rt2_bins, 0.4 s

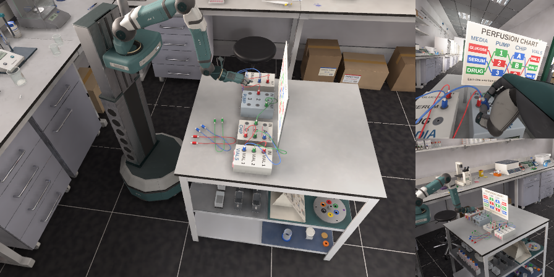R 631 201 135, 41 51 -75, 91 -26 32, 0, tips 17 35 106, 19 56 108, 6 45 63. Base. Camera 1009 -1028 1173, -30 58 -76, 91 41 -5

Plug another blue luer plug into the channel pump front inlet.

0 152 126 117 175 141 104 255 129 128 128 128 127 127 128 128 128 128 128 128
